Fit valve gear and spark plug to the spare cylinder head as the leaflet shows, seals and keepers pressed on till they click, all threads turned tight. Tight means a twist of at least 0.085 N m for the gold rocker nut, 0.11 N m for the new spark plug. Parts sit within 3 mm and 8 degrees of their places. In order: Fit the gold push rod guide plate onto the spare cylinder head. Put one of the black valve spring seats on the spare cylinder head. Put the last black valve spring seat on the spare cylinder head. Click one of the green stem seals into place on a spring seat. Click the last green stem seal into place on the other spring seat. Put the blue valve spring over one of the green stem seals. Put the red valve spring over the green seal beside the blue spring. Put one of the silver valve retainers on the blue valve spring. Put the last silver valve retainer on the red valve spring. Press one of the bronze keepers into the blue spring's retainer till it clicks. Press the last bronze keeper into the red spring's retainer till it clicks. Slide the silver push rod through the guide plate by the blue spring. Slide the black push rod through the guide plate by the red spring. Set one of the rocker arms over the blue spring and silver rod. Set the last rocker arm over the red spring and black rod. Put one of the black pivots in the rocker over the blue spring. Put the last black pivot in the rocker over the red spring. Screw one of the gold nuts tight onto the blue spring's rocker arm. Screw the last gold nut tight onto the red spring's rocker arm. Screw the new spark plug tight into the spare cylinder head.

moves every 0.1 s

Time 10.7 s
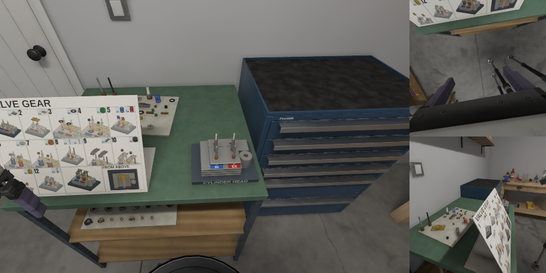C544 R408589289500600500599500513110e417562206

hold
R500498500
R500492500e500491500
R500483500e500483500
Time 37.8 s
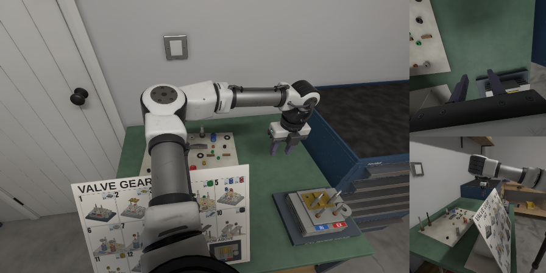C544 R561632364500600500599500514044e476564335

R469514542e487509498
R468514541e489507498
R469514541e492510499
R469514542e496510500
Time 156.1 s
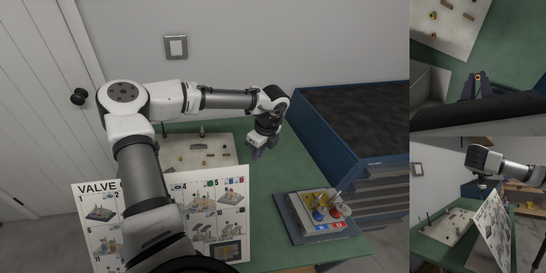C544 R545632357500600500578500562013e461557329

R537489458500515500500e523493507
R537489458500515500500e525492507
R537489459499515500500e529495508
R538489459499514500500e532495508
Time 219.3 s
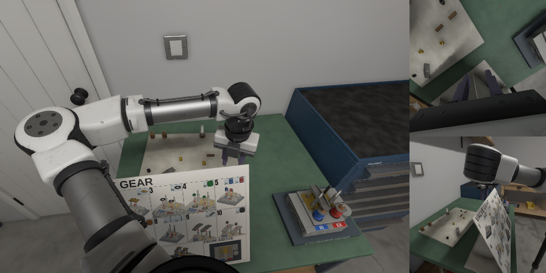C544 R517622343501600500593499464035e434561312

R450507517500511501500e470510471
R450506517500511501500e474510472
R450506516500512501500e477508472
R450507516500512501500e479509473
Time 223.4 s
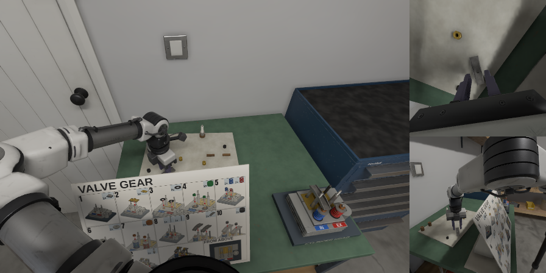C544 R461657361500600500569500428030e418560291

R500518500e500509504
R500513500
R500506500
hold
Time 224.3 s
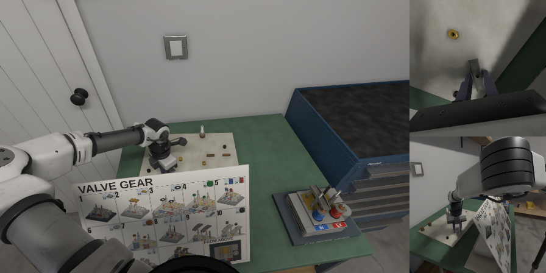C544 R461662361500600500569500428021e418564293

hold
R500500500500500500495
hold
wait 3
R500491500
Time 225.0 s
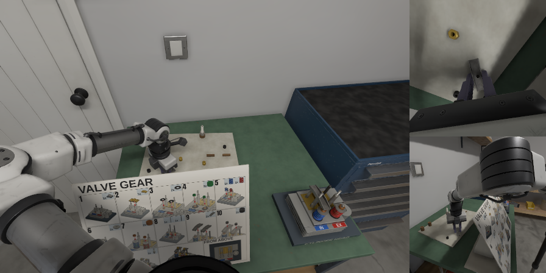C544 R461662361500600500569500428020e418564293

R500479500
R500464500e501479492
R500454500e502473490
R500447500
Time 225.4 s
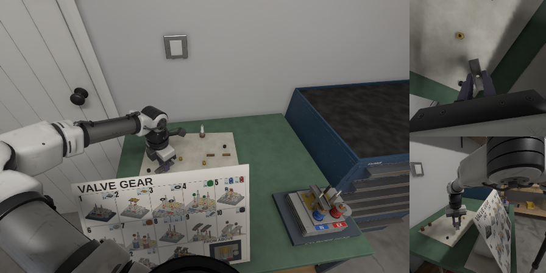C544 R461647361500600500569500428020e418555289

R503446499e498486487
R512449496500497500500e496499491
R523455494500495500500e499499497
R537470490499493500500e505495507
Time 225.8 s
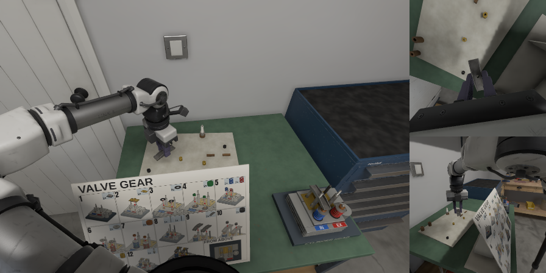C544 R466625360500600501572501430020e418551285

R548485487499490499500e506503515
R553495486500489499500e509505520
R554500486500489500500e513499523
R554500485500489500500e519493526
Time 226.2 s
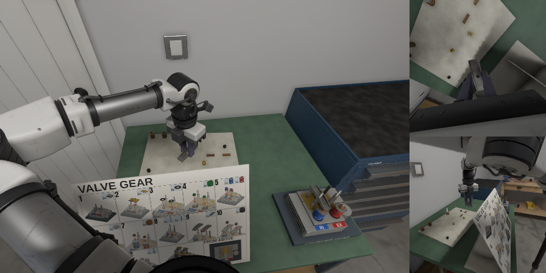C544 R488621354500600500582501442020e422551293

R555500485500490499500e519501528
R554501485500490499500e520509531
R554501486500489499500
R554500486500489499500
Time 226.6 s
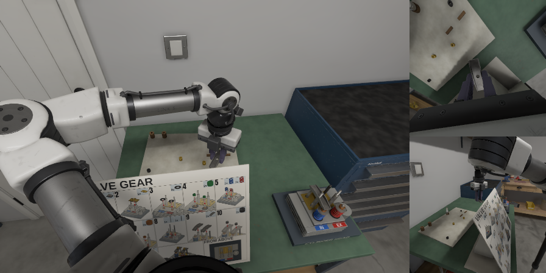C544 R511622348500600500590500456020e432552306

R554500485500489500500
R554500485500489500500e539492530
R554500485500489499500e539501530
R554500485500489499500e540510530
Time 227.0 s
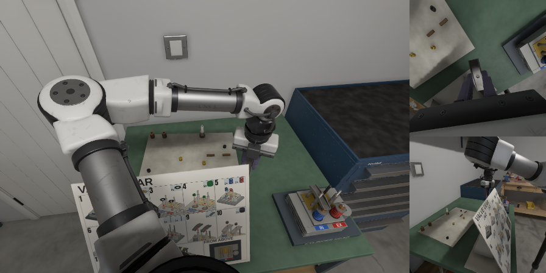C544 R534622341500600500596501472020e448551320

R554500485500490499500
R554500485500490499500
R554499485500489500500
R554499485500489500500e552496516
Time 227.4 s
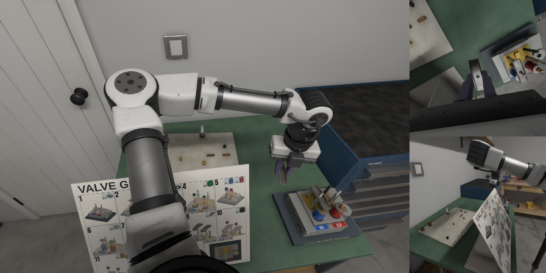C544 R555622335500600500599500485020e469552330

R553500485500489499500e552497512
R553500485500489499500e553497508
R553500485500490499500e553499505
R552500486500490499500e551501502
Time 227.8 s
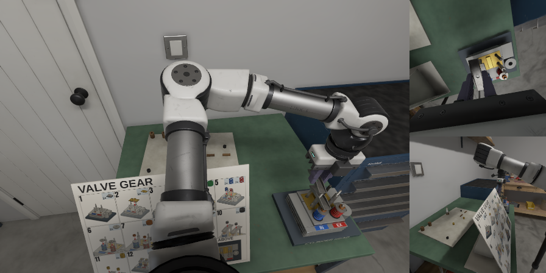C544 R581622328499600500600501504020e492551334

R547501487500491499500e546502500
R531505492500494499500
R515508496501497499500
R505507499
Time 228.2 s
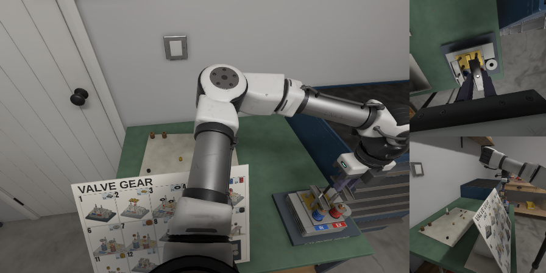C544 R595624324500600500599500513020e506553334

R502504499500499500500
hold
hold
hold
hold
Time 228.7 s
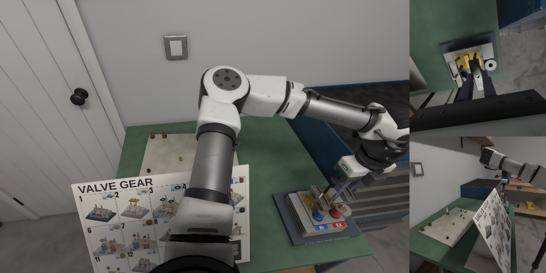C544 R596625324500600500599500514020e507553334

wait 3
R500502500500501500500
R499504500500501499500
R499505500
R500505500
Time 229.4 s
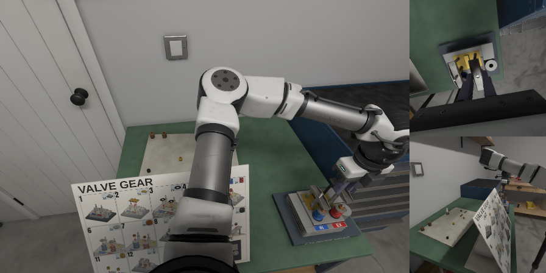C544 R595627324501600500599499513020e506554335

R501504500
R500503500
R500502500
hold
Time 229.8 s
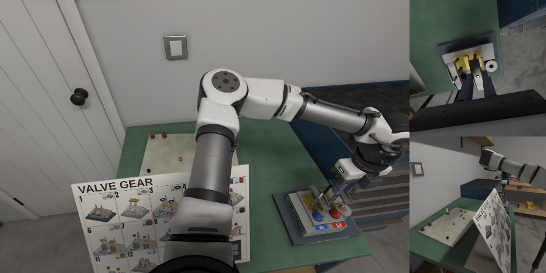C544 R595628324501600500599499513020e507555335

hold
hold
R500505500
R500510500
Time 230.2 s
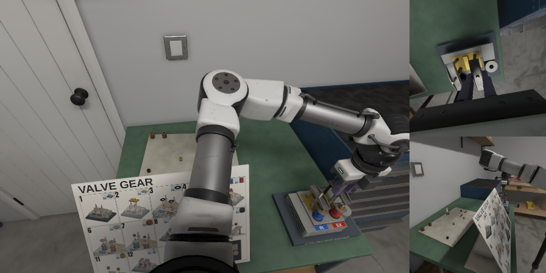C544 R596630324501600500599499513020e507555335

R500512500
R500509500
R500505500
R500502500500500500510
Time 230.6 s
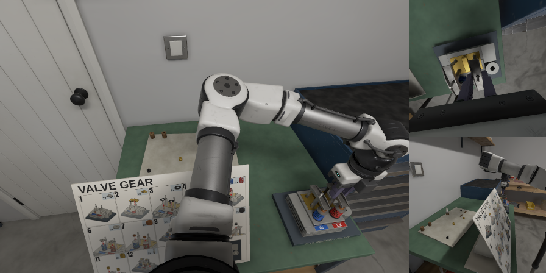C544 R596633324501600500599499513020e507558335

R500500500500500500509
hold
hold
hold
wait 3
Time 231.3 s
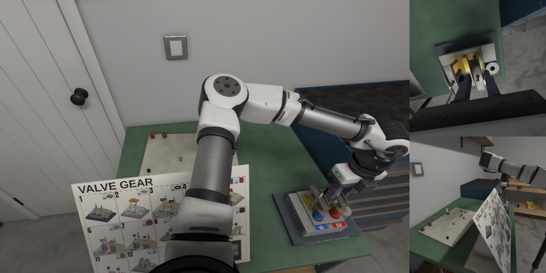C544 R595633324501600500599499513029e507558335

R500491500e499492498
R500479500e498485496
R500465500
R497458502500500501500
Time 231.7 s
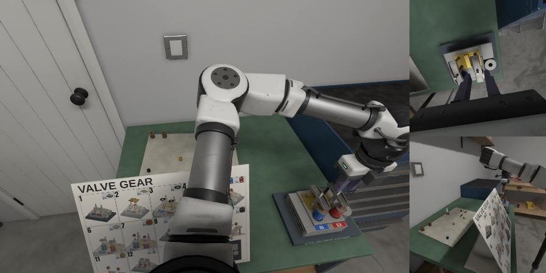C544 R595622324501600500599499513029e506552334

R485470514
R473491527e472496501
R465507535e466502502
R462514537e465507502
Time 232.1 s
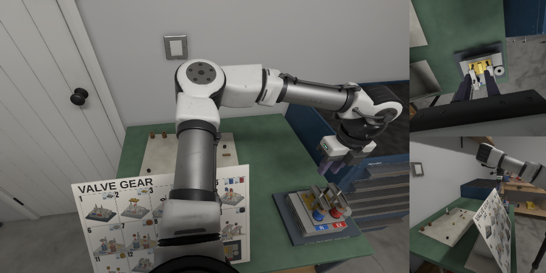C544 R584619336501600500599499513029e496550334

R462517537e464510501
R462518537e468511500
R462518538e470511499
R462517538
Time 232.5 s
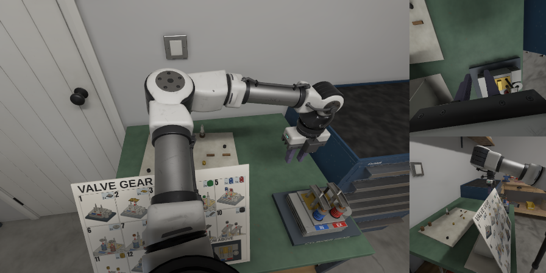C544 R567626352501600500599499513029e481554334

R462517537
R462517537500500501500
R462517538e480510497
R462517538e481508496
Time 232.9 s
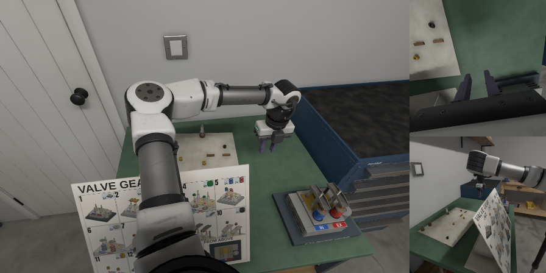C544 R551634368500600500599500513029e470560333

R462517537e482510496
R462517537e485513497
R462517538e488514498
R463516537e491514499
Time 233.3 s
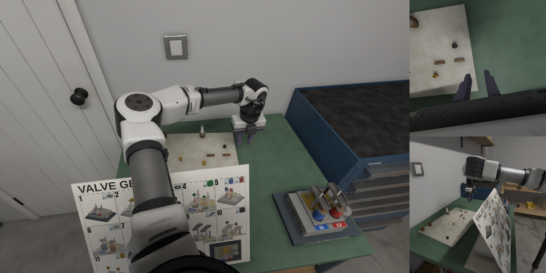C544 R535641385500600500599500513029e464566332

R464515535e493513499
R467515532e496513500
R475511524e498509500
R485507515
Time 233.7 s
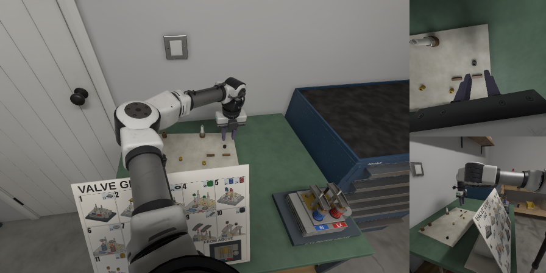C544 R522646397500600500599500513029e462571332

R492503508
R497501504
hold
R500500500
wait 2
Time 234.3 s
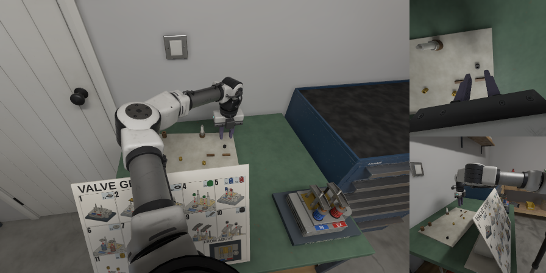C544 R521647398500600500599500513029e462572332

hold
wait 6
R500508500500499500497
R500517500
R500524500500500500500
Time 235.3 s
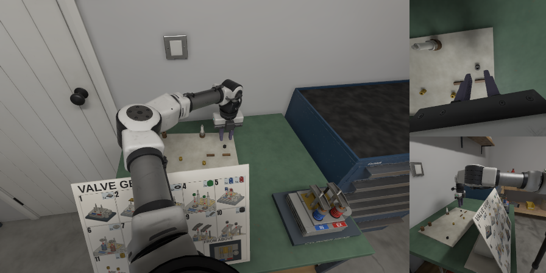C544 R521650398500600500599500514026e462574332

R500527501500500500497e504511502
R500524501e503510501
R500517500
R500509500
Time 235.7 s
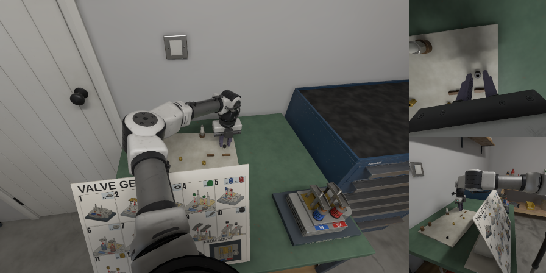C544 R521660398500600500599500514023e463579333

hold
hold
R500500500500500500497
hold
hold
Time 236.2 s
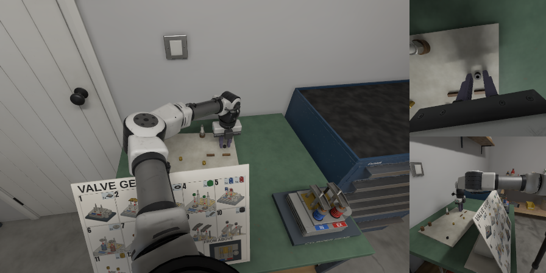C544 R521661398500600500599500514023e463579333

hold
R500500500500501500497
hold
R500500500500500500497
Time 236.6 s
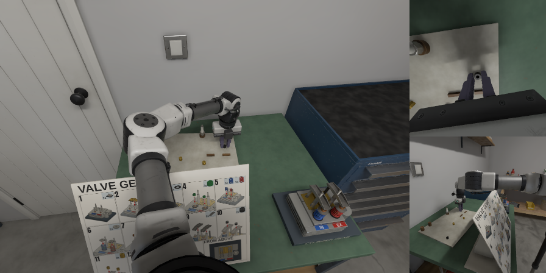C544 R521661398500600500599500513014e463579333

hold
R500500500500500500497
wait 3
R500491500
R500481500
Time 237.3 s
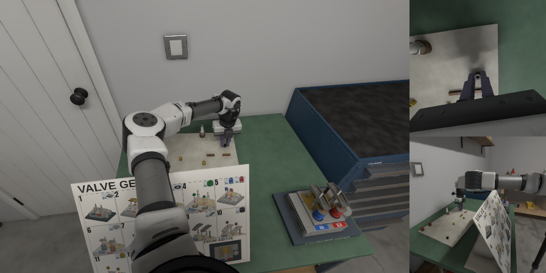C544 R521658398500600500599500514014e463579333

R500468500
R502460497e497477498
R511463486e497474497
R521472474
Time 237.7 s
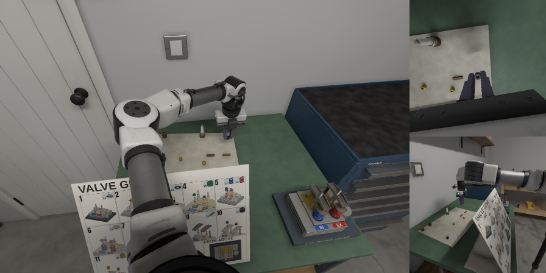C544 R524644394500600500599500513014e462570332

R528481466
R531486462
R532488460e503486499
R532488460e506485500
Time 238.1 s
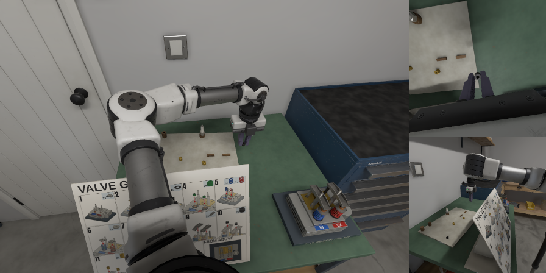C544 R537637378500600500599500514014e461564331

R533488460e509487501
R533488460e511490502
R532488460e514490503
R532488460e515490503
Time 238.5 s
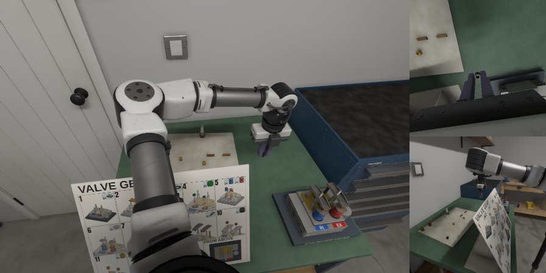C544 R551632360500600500599500514014e466559331

R532488460e518489503
R533489460e521491504
R533488461e523491504
R532488461e524490503
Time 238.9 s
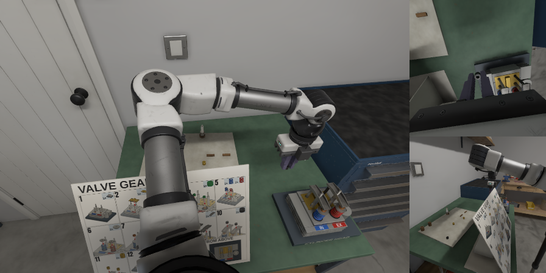C544 R565627343500600500599500514014e475554333

R532488460e527491503
R532488460e529491502
R530489462e529492501
R527491466e526501503
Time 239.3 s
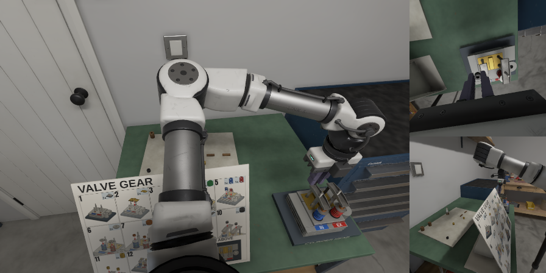C544 R578622326500600500599500514014e488550334

R518498478e517511505
R508506490e508515505
R503507497e502510503
R501503499e501503501
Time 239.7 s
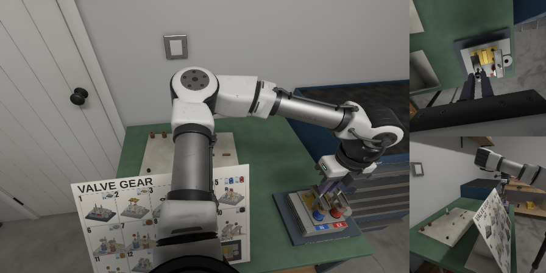C544 R582623322500600500599500513014e493554335

Re499502501
hold
hold
hold
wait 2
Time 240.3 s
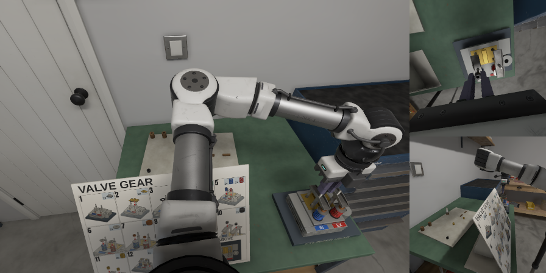C544 R581623322500600500599500513014e493555336

hold
R501503500
R501506501
R500507501499500501500
R500506500
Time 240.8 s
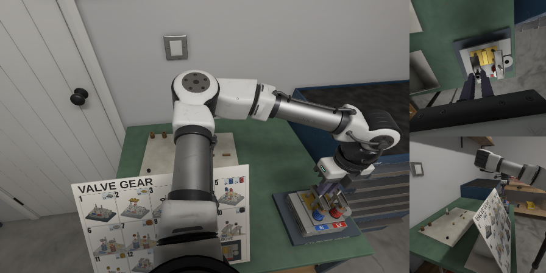C544 R582625322499600499599501513014e494556336

R500505500
R500504500
hold
hold
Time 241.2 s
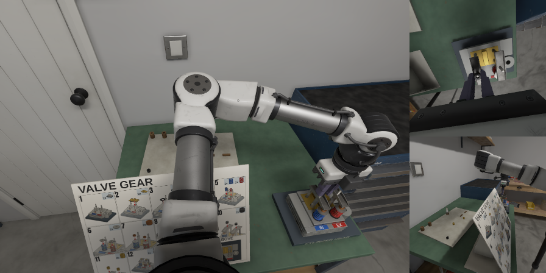C544 R582627322499600499599501513014e494557336

hold
R500503500
R500505500
R500506500
R500505500
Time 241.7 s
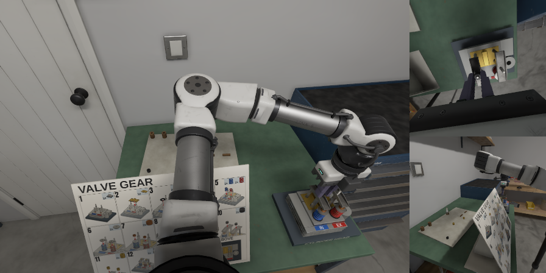C544 R582629322499600499599501513014e494558336

R500503500
R500501500500500500509
hold
hold
hold
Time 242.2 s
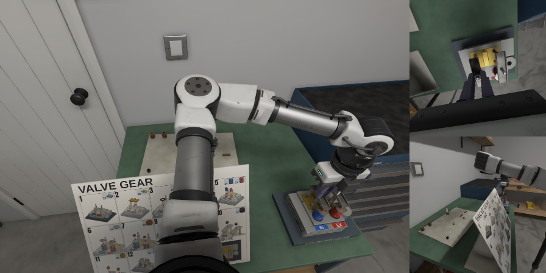C544 R582629322499600499599501513014e494559336

hold
hold
hold
hold
R500491500
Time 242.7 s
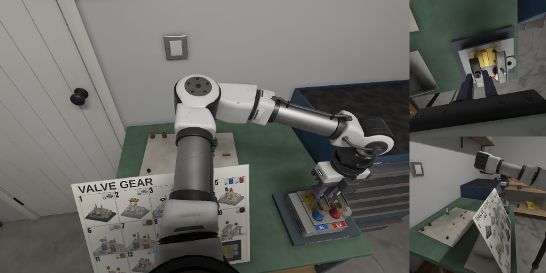C544 R582629322499600499599501513023e494559336

R500480500e497488497
R499466500500500499500e495482495
R497456501500500499506e492480494
R485456505e481480493
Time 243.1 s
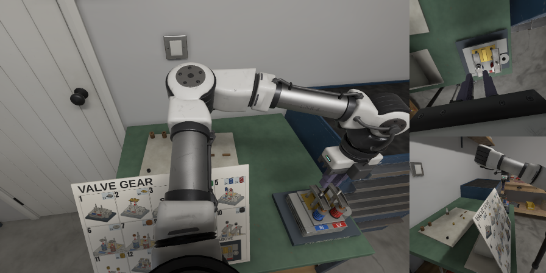C544 R580613323500600499599500513023e492552335

R471465509e468484492
R458484513e456494492
R451501516500500500500e450504491
R449511517e449509489
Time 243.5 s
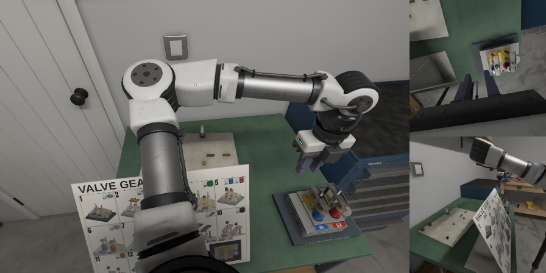C544 R562608328501600499599500513029e474549331

R449512516
R449512516
R448513516
R448513516e455510477
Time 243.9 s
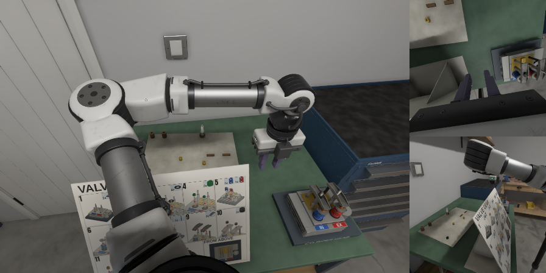C544 R540614335501600499599499513029e453554324

R449513516e459508475
R449513516e460510473
R449512516
R449512516
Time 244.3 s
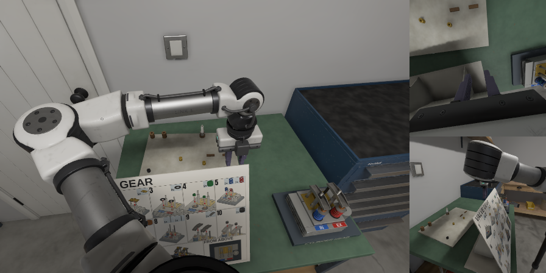C544 R518619342501600499599499513029e435559312

R449513517
R448513517501499501500e474509471
R448512516e477506471
R449512516e479508472
